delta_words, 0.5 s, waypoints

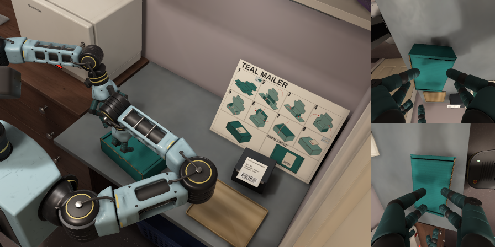R -89 977 793, 15 95 28, -59 31 -74, 26, tips 18 -20 131, 19 22 131, -19 19 130, -19 -20 131. L -163 995 918, 30 93 -22, 60 0 80, 42, tips 19 28 113, 19 -29 114, -19 -54 131, -19 52 131. Base. Camera 1139, 7 74 67, 100 -9 0

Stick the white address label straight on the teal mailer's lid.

R right 13 up 15 near 9 tipaway 0 close 4t500502500i500498500m500500501r500501500 L right 21 down 4 away 6 tipaway 4 cw 5 tipleft 5 close 12t500493496i500505496m500511498r500491497 B500499500
